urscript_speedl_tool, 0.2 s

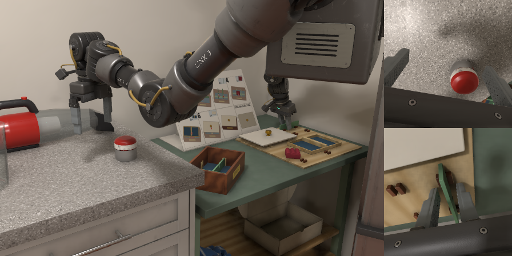R 428 531 1651, 28 94 20, -58 0 82, 26. L -267 320 1003, 0 100 0, 46 0 89, 110. Base. Camera 1339, 0 31 95, 100 -1 0

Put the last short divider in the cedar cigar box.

speedl(in_tool([0.001, 0.002, 0.005, 0.00, 0.00, 0.00]), a=5) # right
rq_move(195) # right
speedl(in_tool([0.000, 0.000, 0.000, 0.00, 0.00, 0.00]), a=5) # left
rq_move(0) # left
set_base([0.000, 0.000, 0.00])
